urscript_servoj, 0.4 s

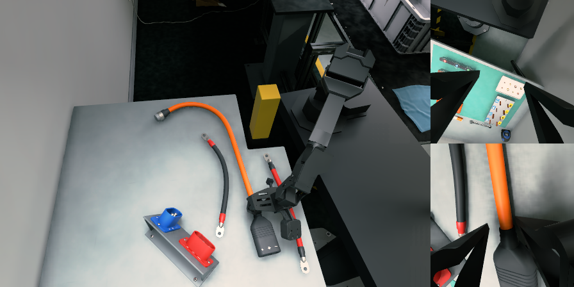R joints 49 28 88 -26 58 -29, 443 -148 23, 39 -13 -91, -92 -5 -38, 40. L joints 0 -19 89 -1 110 2, 301 471 300, 0 1 -100, -3 100 1, 66. Camera 651 110 835, -16 -53 -84, -97 25 2
servoj([0.8541, 0.4825, 1.5325, -0.4613, 1.0090, -0.5141]) # right
rq_move(102) # right
servoj([0.0060, -0.3328, 1.5602, -0.0105, 1.9148, 0.0275]) # left
rq_move(0) # left

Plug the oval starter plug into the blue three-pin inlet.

servoj([0.8035, 0.3805, 1.6360, -0.3121, 0.8534, -0.6710]) # right
